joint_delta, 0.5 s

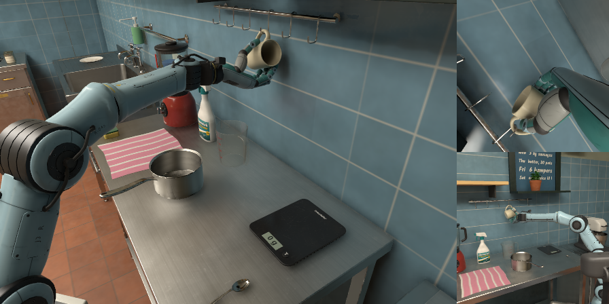R joints -78 11 16 67 -82 34 -116, 572 796 403, 47 76 45, 56 14 -81, 71, tips 18 13 148, 24 101 149, 5 101 149, -15 101 144, -33 98 130. Camera 700 -144 623, -23 83 -51, 97 24 -4

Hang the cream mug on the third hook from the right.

R500500501500498500504504t500497500i500502500m500502500r500502500l500503500
